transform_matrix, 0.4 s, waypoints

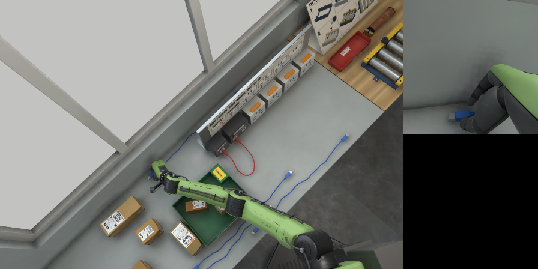R 601 -687 36, 47 -10 -88, -3 -100 9, 13, tips 15 27 125, 15 66 126, 6 43 74, -10 40 66. Base. Camera 256 -183 1621, 4 -36 -93, -95 28 -15
matrix: 0.883 -0.029 0.469 0.601 0.018 -0.995 -0.096 -0.687 0.469 0.093 -0.878 0.036; gripper: 0.013; thumb: 0.015 0.027 0.125; index: 0.015 0.066 0.126; middle: 0.006 0.043 0.074; ring: -0.010 0.040 0.066
base: 0.000 0.000 0.000

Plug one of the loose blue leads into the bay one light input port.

matrix: 0.868 0.046 0.494 0.611 0.099 -0.992 -0.081 -0.691 0.486 0.119 -0.866 0.013; index: 0.015 0.066 0.125
